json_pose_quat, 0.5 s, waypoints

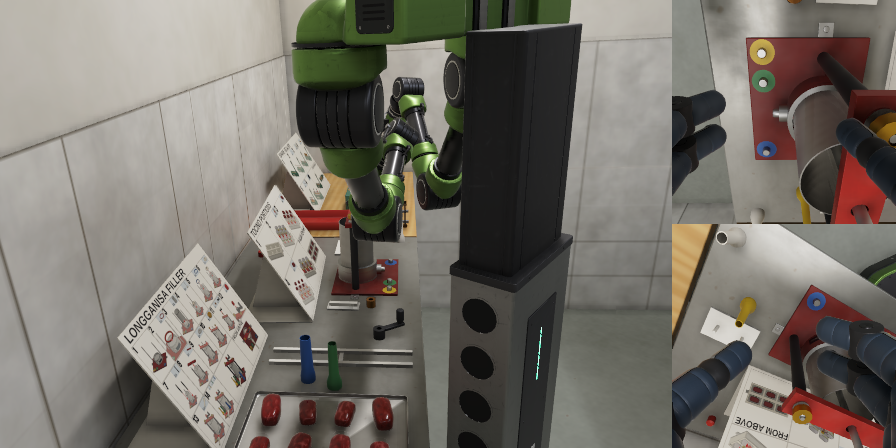R 519 -528 1129, 0 0 -100, -94 34 0, 39, tips 0 -29 145, 12 28 147, -12 28 147. L 404 -271 1040, 0 0 -100, 87 50 0, 68, tips 0 41 146, 12 -43 146, -12 -43 146. Base. Camera -487 861 1567, 63 -69 -36, -75 -66 -5
{"right": {"position": [0.519, -0.528, 1.129], "rotation": [0.001, 0.573, -0.820, -0.002], "gripper": 0.039, "thumb": [0.000, -0.029, 0.145], "index": [0.012, 0.028, 0.147], "middle": [-0.012, 0.028, 0.147]}, "left": {"position": [0.404, -0.271, 1.040], "rotation": [0.001, 0.502, 0.865, 0.001], "gripper": 0.068, "thumb": [0.000, 0.041, 0.146], "index": [0.012, -0.043, 0.146], "middle": [-0.012, -0.043, 0.146]}, "base": [0.000, 0.000, 0.000]}

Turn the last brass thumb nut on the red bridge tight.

{"right": {"position": [0.520, -0.527, 1.129], "rotation": [0.002, 0.573, -0.820, -0.002]}, "left": {"position": [0.435, -0.247, 1.039], "rotation": [-0.002, 0.498, 0.867, 0.001], "gripper": 0.071, "thumb": [0.000, 0.045, 0.145], "index": [0.012, -0.044, 0.147], "middle": [-0.012, -0.044, 0.147]}, "base": [0.000, 0.000, 0.001]}
